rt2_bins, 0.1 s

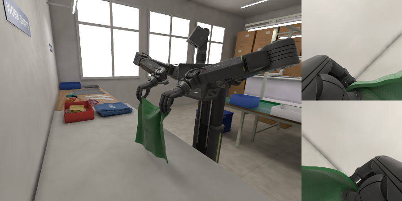R 483 -13 316, 29 3 -96, 95 8 29, 0, tips 15 38 102, 19 49 105, 3 45 104, -11 42 102, -23 44 92. L 482 211 317, 29 -2 -96, -95 9 -29, 0, tips 15 -36 104, 18 -48 106, 3 -44 104, -11 -40 102, -23 -42 92. Base. Camera 842 714 514, -48 -84 -24, -87 49 3

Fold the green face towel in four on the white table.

0 128 138 129 128 128 128 255 128 128 128 128 128 128 128 128 128 128 128 128 128 128 128 128 137 127 128 127 129 255 128 128 128 128 128 128 128 128 128 128 128 128 128 128 128 128 128 128
